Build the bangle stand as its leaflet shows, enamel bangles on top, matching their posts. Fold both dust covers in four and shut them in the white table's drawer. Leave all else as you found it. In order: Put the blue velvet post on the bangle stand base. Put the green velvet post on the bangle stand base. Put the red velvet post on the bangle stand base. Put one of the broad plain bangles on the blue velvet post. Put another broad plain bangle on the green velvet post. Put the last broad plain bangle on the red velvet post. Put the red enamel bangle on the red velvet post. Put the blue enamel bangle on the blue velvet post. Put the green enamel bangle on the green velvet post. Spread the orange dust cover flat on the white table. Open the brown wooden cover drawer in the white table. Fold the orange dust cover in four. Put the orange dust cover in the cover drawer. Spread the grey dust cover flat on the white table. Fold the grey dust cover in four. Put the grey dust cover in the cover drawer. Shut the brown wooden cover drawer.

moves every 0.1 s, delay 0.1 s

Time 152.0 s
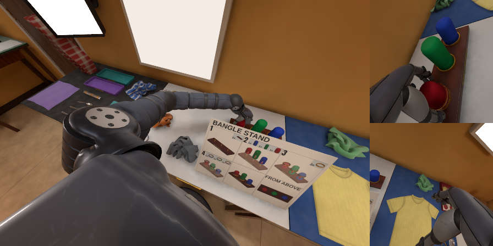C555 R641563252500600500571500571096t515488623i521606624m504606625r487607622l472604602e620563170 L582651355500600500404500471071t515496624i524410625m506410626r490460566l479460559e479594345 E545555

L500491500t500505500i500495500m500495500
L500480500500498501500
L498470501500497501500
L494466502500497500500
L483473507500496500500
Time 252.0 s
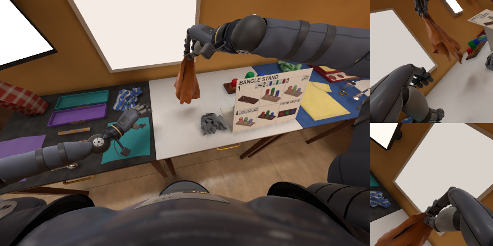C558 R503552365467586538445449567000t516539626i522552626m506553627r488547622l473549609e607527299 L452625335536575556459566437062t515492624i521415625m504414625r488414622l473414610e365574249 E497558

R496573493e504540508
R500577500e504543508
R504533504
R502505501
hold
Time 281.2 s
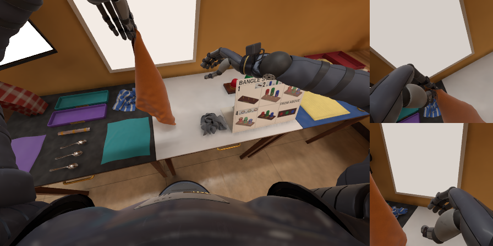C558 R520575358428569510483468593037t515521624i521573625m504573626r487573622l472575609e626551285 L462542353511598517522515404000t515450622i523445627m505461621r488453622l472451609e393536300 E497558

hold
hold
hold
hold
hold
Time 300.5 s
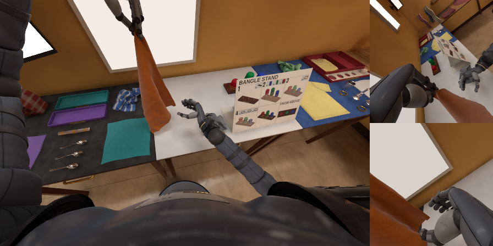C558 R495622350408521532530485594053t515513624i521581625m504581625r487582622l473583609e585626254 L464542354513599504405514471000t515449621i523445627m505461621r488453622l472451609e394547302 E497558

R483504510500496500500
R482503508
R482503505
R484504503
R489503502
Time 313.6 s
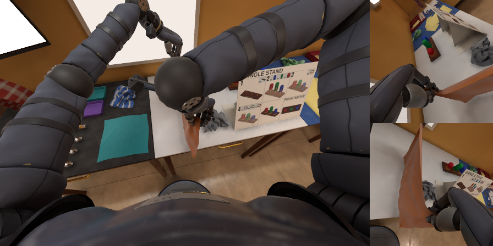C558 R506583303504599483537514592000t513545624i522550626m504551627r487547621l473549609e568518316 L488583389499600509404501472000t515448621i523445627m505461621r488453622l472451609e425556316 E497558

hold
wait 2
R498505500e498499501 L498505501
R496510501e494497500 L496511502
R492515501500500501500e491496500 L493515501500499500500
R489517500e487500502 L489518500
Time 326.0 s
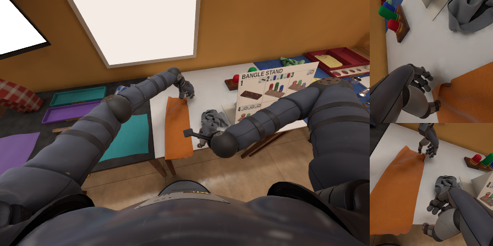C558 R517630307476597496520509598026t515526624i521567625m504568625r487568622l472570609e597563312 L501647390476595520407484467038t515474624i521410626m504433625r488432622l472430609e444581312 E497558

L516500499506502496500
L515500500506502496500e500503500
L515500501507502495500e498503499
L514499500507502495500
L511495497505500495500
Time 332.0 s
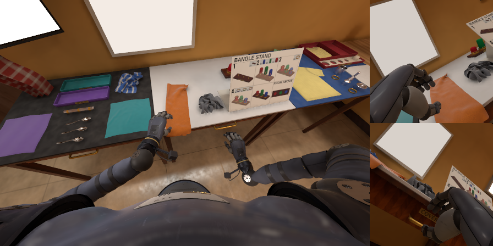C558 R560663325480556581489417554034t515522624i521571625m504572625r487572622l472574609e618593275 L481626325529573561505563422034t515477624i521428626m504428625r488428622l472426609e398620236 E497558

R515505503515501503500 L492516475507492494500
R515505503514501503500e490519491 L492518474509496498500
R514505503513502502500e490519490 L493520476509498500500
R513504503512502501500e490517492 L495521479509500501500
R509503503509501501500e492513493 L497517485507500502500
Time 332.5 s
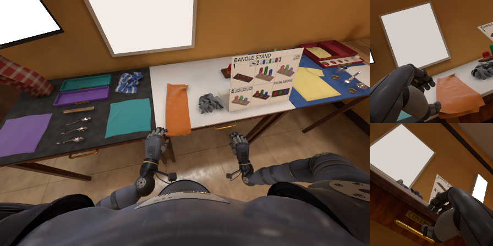C558 R568665328480531593494405531034t515522624i521571625m504572625r487572622l472574609e612603271 L477636312528561574514573434034t515477624i521428626m504428625r488428622l472426609e399617218 E497558

R506502502506500501500e494509494 L498511490505500501500
L500505495
R501500500
R500500500500501500500
hold
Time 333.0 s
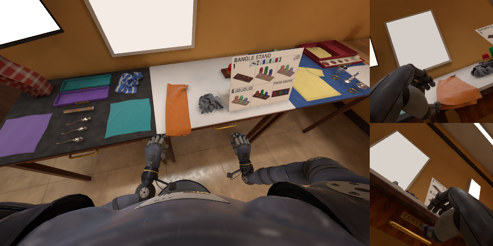C558 R570665328480526595495403525034t515522624i521571625m504572625r487572622l472574609e610605269 L476639310527558577513576437034t515477624i521428626m504428625r488428622l472426609e398617216 E497558

L499500500
R500505500e500505500 L499505500e499505501
R500513500e500513500 L500513500e500514501
R500520500e500520500 L500520500e500520501
R500523500e499522500 L500522500e500521500
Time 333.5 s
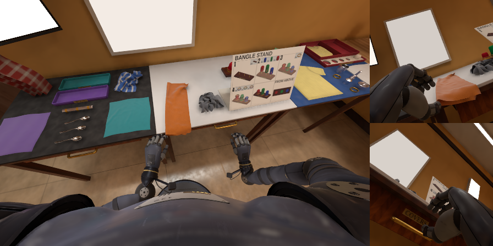C558 R570666328480526595495403525034t515522624i521571625m504572625r487572622l472574609e610605269 L476639310527558576513576437034t515477624i521428626m504428625r488428622l472426609e398617216 E497558

R500521500e499521500 L500521500e500521500
R500516500e502517500 L500516500e500519500
R500508500e502509500 L500508500e500511500
hold
hold
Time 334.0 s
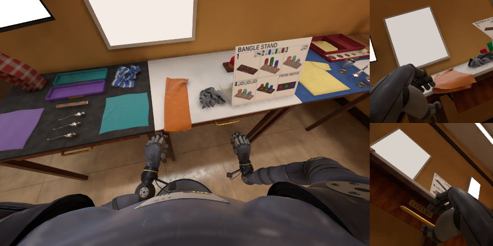C558 R570665328480526595495403525034t515522624i521571625m504572625r487572622l472574609e610605269 L476638310527558577513576437034t515477624i521428626m504428625r488428622l472426609e398617216 E497558

hold
hold
R499500506
R499500513
R498499521
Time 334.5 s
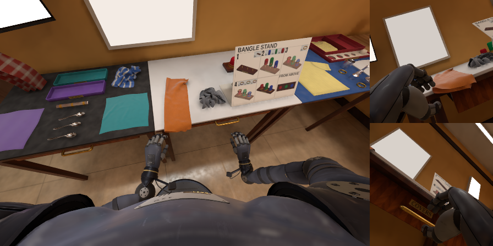C558 R570665331480526595495403525034t515522624i521571625m504572625r487572622l472574609e610605270 L476639310527558576513576437034t515477624i521428626m504428625r488428622l472426609e398617216 E497558

R497499525
R497500524
R497500522
R498500516
R498500510
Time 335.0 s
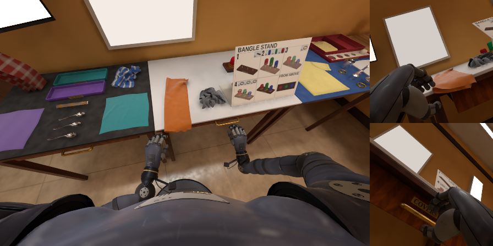C558 R568665343480526595495403525034t515522624i521571625m504572625r487572622l472574609e607606274 L476639310527558576513576437034t515477624i521428626m504428625r488428622l472426609e398617216 E497558

R499500505
R500499502
hold
hold
hold
R499501502
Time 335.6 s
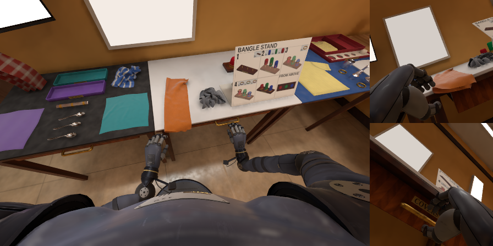C558 R568665344480526595495403525034t515522624i521571625m504572625r487572622l472574609e606606275 L476639310527558576513576437034t515477624i521428626m504428625r488428622l472426609e398617216 E497558

R499501504
R499500506
R499500506
R499500505
R499501505
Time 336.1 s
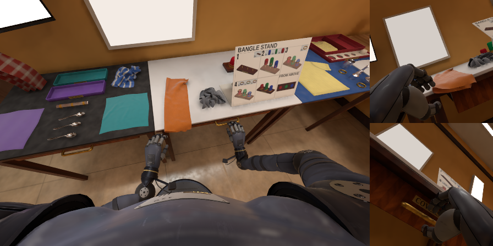C558 R567665347480526595495403525034t515522624i521571625m504572625r487572622l472574609e605606276 L476639310527558576513576437034t515477624i521428626m504428625r488428622l472426609e398617216 E497558

R498501505
R498500505500499500500
R499500505
R499501505
R499500506
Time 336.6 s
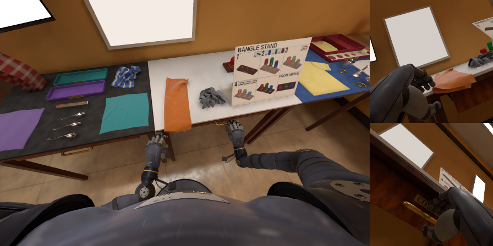C558 R567666350480526594495403525034t515522624i521571625m504572625r487572622l472574609e603607277 L476639310527558576513576437034t515477624i521428626m504428625r488428622l472426609e398617216 E497558

R499500506
R499500505
R499501505
R499501504
R499500502
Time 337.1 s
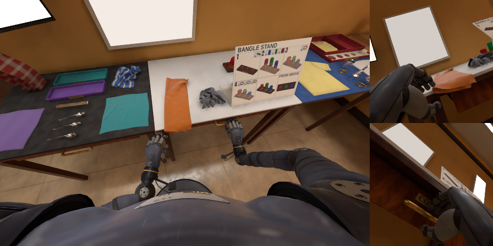C558 R566666353480526594495403525034t515522624i521571625m504572625r487572622l472574609e602608278 L476639310527558576513576437034t515477624i521428626m504428625r488428622l472426609e398617216 E497558

hold
hold
Rt500505500i500496500m500496500r500495500l500496500
Rt500506500i500495500m500495500r500494500l500495500
Rm500495500r500494500l500495500
Rt500504500i500495500m500495500r500494500l500495500
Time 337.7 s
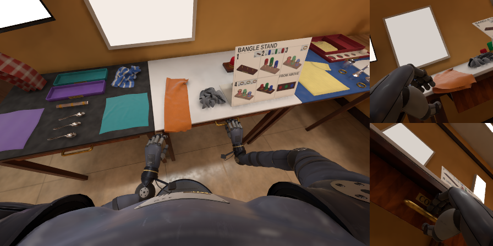C558 R566666353480526594495403525024t515527624i521567625m504567625r487567622l472569609e602607278 L476639310527558576513576437034t515477624i521428626m504428625r488428622l472426609e398617216 E497558

Rt500504500i500495500m500495500r500494500l500495500
Rt500504500i500495500m500495500r500494500l500495500
Rt500504500i500495500m500495500r500494500l500495500
Rt500504500i500495500m500495500r500494500l500495500
Rt500504500i500495500m500495500r500494499l500495500
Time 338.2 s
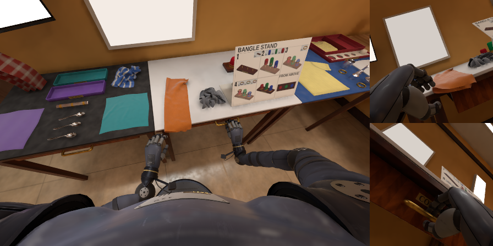C558 R566666353480526594495403525011t515533624i521559625m504559625r487559622l472562609e602607278 L476639310527558576513576437034t515477624i521428626m504428625r488428622l472426609e398617216 E497558

Rt500504500i500495500m500495500r501499499l500495500
Rt499504500i500495500m500495500l501495500
Rt500501499i500499499m500499499r501498499l501494500
Rt501516494i500491496m500496497r500497499
Rt504530485i499483492m500492495r500495498l500498500
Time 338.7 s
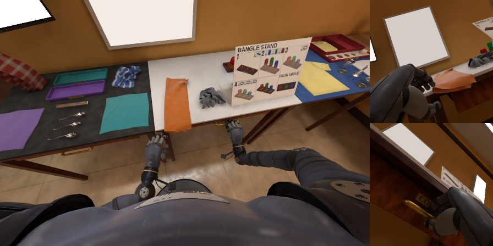C558 R566666353480526594494403525004t515537624i521555625m504556625r487558622l473554610e602607278 L476639310527558576513576437034t515477624i521428626m504428625r488428622l472426609e398617216 E497558

Rt506539478i498478489m500488494r501493497l500498499
R500500498500500500500l501497499
Ri498480490
Rt505536480l501496499
Rr500495498
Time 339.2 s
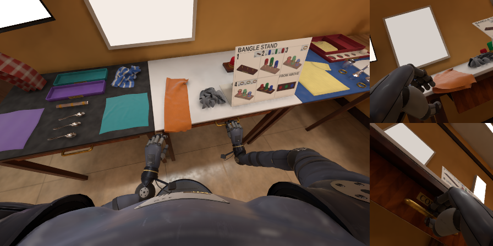C558 R566666353481526595493403525000t516539623i520553624m503553624r488556621l472554609e602608278 L476639310527558576513576437034t515477624i521428626m504428625r488428622l472426609e398617216 E497558

R500499499
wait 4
R501499498
R501499495
R502499493i500482491m502492496l502495498
R502499493
R501499493
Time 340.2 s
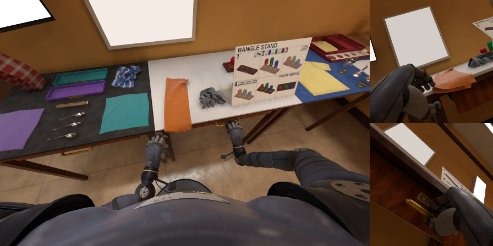C558 R566666352481526595493403525000t516539623i520553624m504553624r487556621l472554609e603607277 L476639310527558576513576437034t515477624i521428626m504428625r488428622l472426609e398617216 E497558

R501499493
R501499493
R501499493
R502499493
R502499492
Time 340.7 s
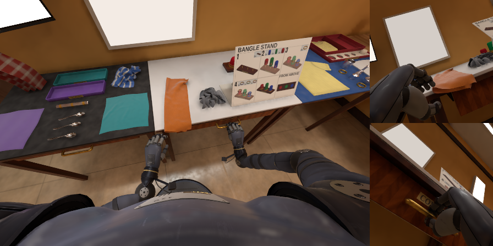C558 R567666349481526595493403525000t516539623i520553624m505552624r487556621l472554609e604607276 L476639310527558576513576437034t515477624i521428626m504428625r488428622l472426609e398617216 E497558

R501499492e502498500
R501499493
R501499493
R501499493
R501499493t505535480m500493496r501496499l503495498
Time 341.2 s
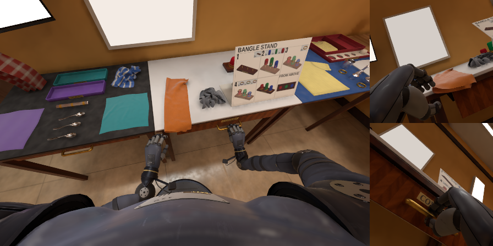C558 R568666345481526595493403525000t516539623i520553624m505552624r487556621l472554609e605606275 L476639310527558576513576437034t515477624i521428626m504428625r488428622l472426609e398617216 E497558

R501499493
R501499492
R501499492
R501499493
R501499493
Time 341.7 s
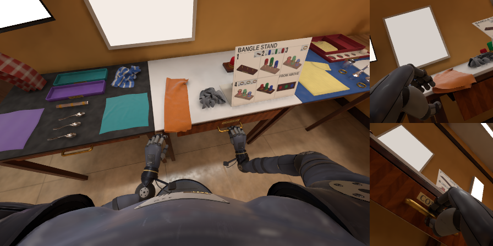C558 R568666342481526595493403525000t516539623i520553624m504552624r488556622l472554609e606606274 L476639310527558576513576437034t515477624i521428626m504428625r488428622l472426609e398617216 E497558

R501499493
R501499493
R501499493
R501499492
R501499492
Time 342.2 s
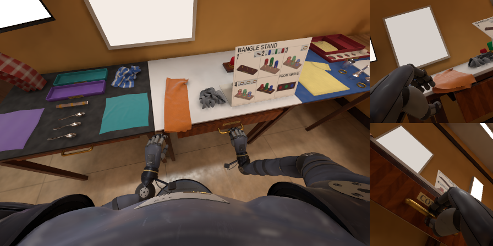C558 R569666339481526595493403525000t516539623i520553624m504552624r488556621l472554609e607606273 L476639310527558576513576437034t515477624i521428626m504428625r488428622l472426609e398617216 E497558

R501499493
R501499493i499483492r500495498l504495498
R501499493
R501499493
R500499492i496484492l503496498
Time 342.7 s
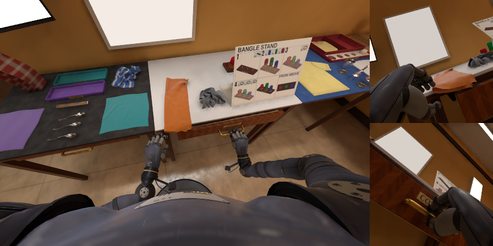C558 R570666336481526595493403525000t516540623i524552624m504552624r487556621l473554609e608606271 L476639310527558576513576437034t515477624i521428626m504428625r488428622l472426609e398617216 E497558

R500499492
R500499492
R500498493t504534481m500494497l502497499
R500498493
R500498492
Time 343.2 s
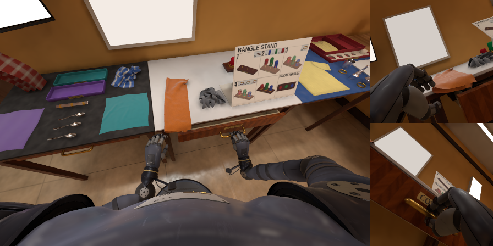C558 R570666333481526595493403525000t516540623i523552624m504552624r487555621l473554608e609606270 L476639310527558576513576437034t515477624i521428626m504428625r488428622l472426609e398617216 E497558

R500498492
R500498493
R500498493
R500498492
R500498492
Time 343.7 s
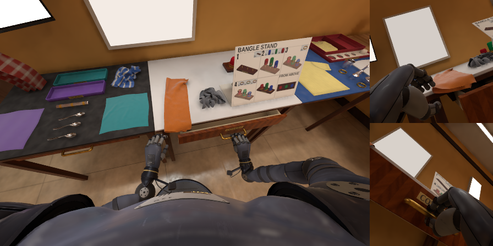C558 R571666330481526595494403525000t516540623i523552624m504552624r487555621l473554608e610605269 L476639310527558576513576437034t515477624i521428626m504428625r488428622l472426609e398617216 E497558

R500498493
R500498493
R500498492
R500498492
R500498493
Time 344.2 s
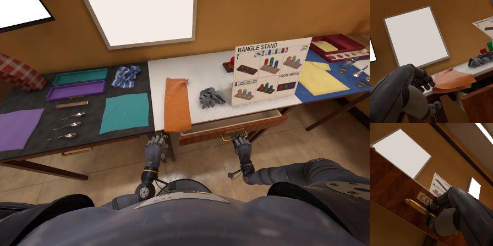C558 R572666327481526595493403525000t516540623i523552624m504552624r487555621l473554608e611605267 L476639310527558576513576437034t515477624i521428626m504428625r488428622l472426609e398617216 E497558

R500498493
R500498492i497483491r501495498
R500498492
R500498493
R500498493
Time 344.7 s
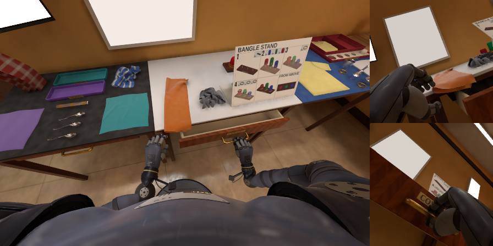C558 R572666324481526595493403525000t515540623i519552624m504552624r487555621l473554608e611605266 L476639310527558576513576437034t515477624i521428626m504428625r488428622l472426609e398617216 E497558

R501498493
R501498493e503500493
R501498493
R501498492
R501498492
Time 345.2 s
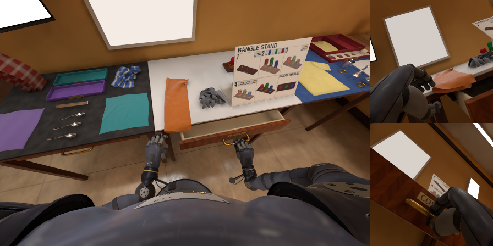C558 R573666321481526595493403525000t515540623i519552624m504551624r487555621l473554608e612605264 L476639310527558576513576437034t515477624i521428626m504428625r488428622l472426609e398617216 E497558

R501498493
R501498493
R501498493
R501498493
R501498493
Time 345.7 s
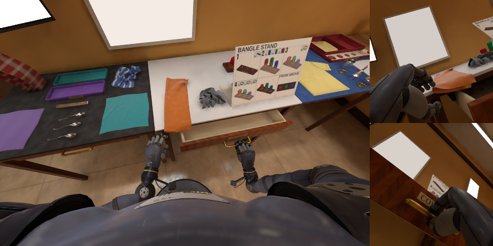C558 R573666318481526595493403525000t515540623i519552624m504551624r487555621l473554608e613605263 L476639310527558576513576437034t515477624i521428626m504428625r488428622l472426609e398617216 E497558

R501498492i501484493m501495497l502497499e503500493
R501498492e503500492
R500498493e503500494
R500498493
R500498493
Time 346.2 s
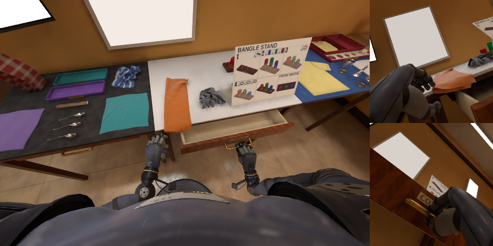C558 R574666315481526595494403525000t515540623i521552624m504551624r487555621l473555608e614605260 L476639310527558576513576437034t515477624i521428626m504428625r488428622l472426609e398617216 E497558

R500498493
R500498492
R500498492
R500498492
R500498493
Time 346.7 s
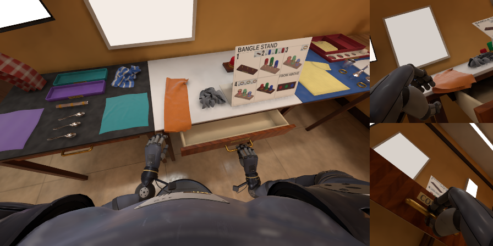C558 R575666312481526595494403525000t515540623i521552624m504551624r487555621l473555608e614605258 L476639310527558576513576437034t515477624i521428626m504428625r488428622l472426609e398617216 E497558

R500498493
R500498492e502500493
R500498492e502500492
R500498492e501500494
R499498493e501500495
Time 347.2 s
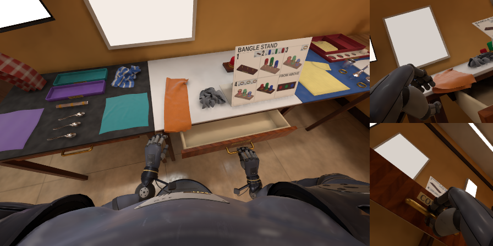C558 R575666309481526595493403525000t515540623i521552624m504551624r487555621l473555608e615605256 L476639310527558576513576437034t515477624i521428626m504428625r488428622l472426609e398617216 E497558

R499498493e502500495
R500498493t506533482m500496498r500495498l502496499e502500495
R500498492
R499498492
R499498492
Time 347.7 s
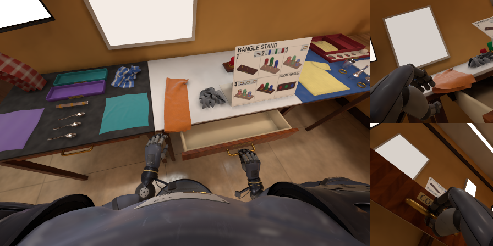C558 R576666305481526595493403525000t516540623i521552624m504552624r487555621l473554608e616605253 L476639310527558576513576437034t515477624i521428626m504428625r488428622l472426609e398617216 E497558

R499498492
R499498492e501500493
R499498493e502500492
R499498492e502500494
R499498492e501499495
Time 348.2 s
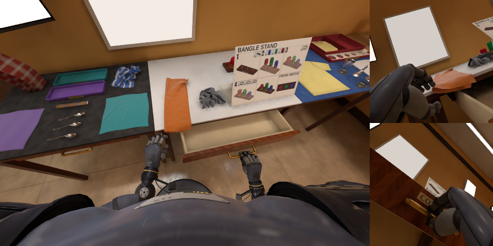C558 R577666303481526595493403525000t516540623i521552624m504552624r487555621l473554608e616605251 L476639310527558576513576437034t515477624i521428626m504428625r488428622l472426609e398617216 E497558

R499498492e501499495
R499498493e501500495
R499498492
R499498492
R499498492
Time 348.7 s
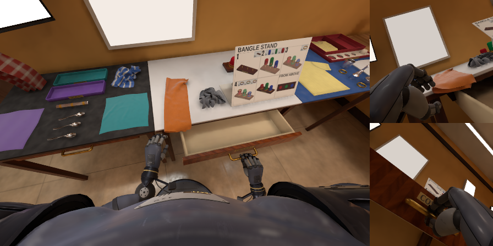C558 R577666300481526595493403525000t516540623i521552624m504552624r487555621l473554608e617605248 L476639310527558576513576437034t515477624i521428626m504428625r488428622l472426609e398617216 E497558

R499498492
R499498492e501500493
R499498493e501500492
R499498492
R499498492
